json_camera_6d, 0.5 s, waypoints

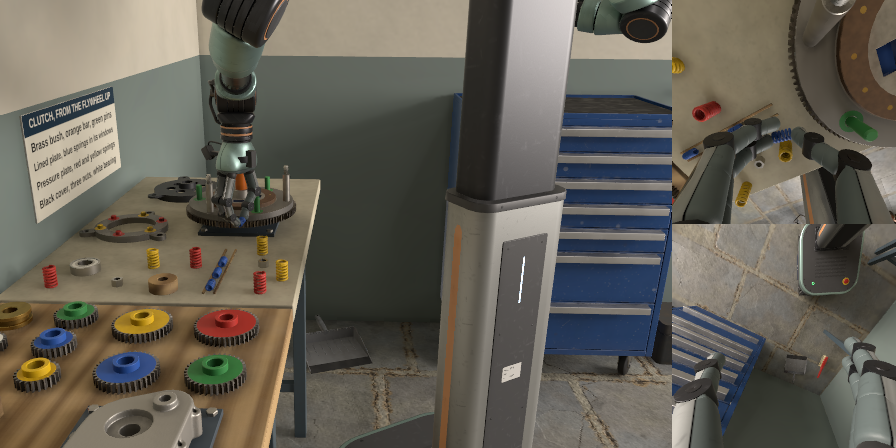R 407 -305 1599, -1 94 33, -88 15 -45, 126, tips 0 -75 146, 12 74 147, -12 74 147. L -189 -16 1230, -2 95 30, 55 -24 80, 15, tips 0 16 144, 12 -12 145, -12 -19 146. Base. Camera 455, 1 -95 -32
{"right": {"position": [0.407, -0.305, 1.599], "rotation": [0.474, 0.291, -0.831, -0.881, 0.150, -0.449], "gripper": 0.126, "thumb": [0.000, -0.075, 0.146], "index": [0.012, 0.074, 0.147], "middle": [-0.012, 0.074, 0.147]}, "left": {"position": [-0.189, -0.016, 1.230], "rotation": [-0.832, -0.187, 0.522, 0.554, -0.240, 0.797], "gripper": 0.015, "thumb": [0.000, 0.016, 0.144], "index": [0.012, -0.012, 0.145], "middle": [-0.012, -0.019, 0.146]}, "base": [0.000, 0.000, 0.000]}

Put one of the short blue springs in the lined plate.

{"right": {"position": [0.407, -0.305, 1.599], "rotation": [0.474, 0.288, -0.832, -0.881, 0.148, -0.450], "gripper": 0.126, "thumb": [0.000, -0.075, 0.146], "index": [0.012, 0.074, 0.147], "middle": [-0.012, 0.074, 0.147]}, "left": {"position": [-0.145, -0.115, 1.294], "rotation": [-0.401, -0.302, 0.865, 0.915, -0.095, 0.391], "gripper": 0.001, "thumb": [0.000, 0.012, 0.142], "index": [0.012, -0.012, 0.145], "middle": [-0.012, -0.012, 0.144]}, "base": [0.000, 0.000, 0.000]}
